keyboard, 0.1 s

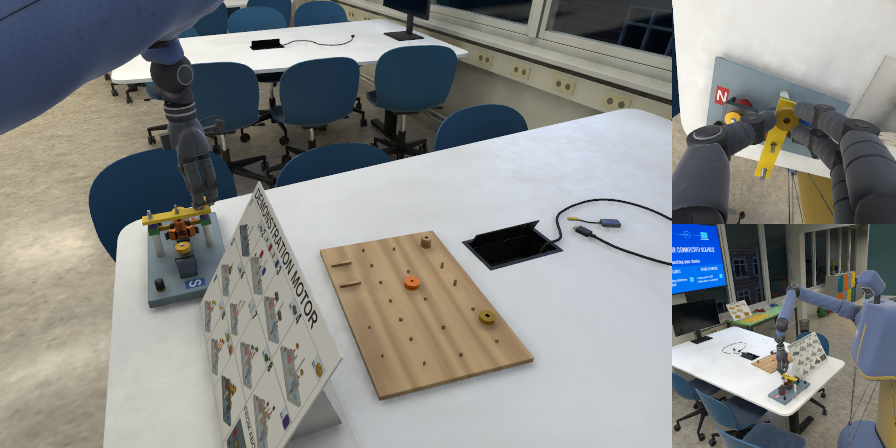R -303 493 846, 2 100 -2, 57 -2 -82, 18, tips 0 -20 176, 15 21 178, -15 20 178. Base. Camera 650, 0 56 83, 100 1 0

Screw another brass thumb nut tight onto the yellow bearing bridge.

> d1 f1 s1 e7 x15
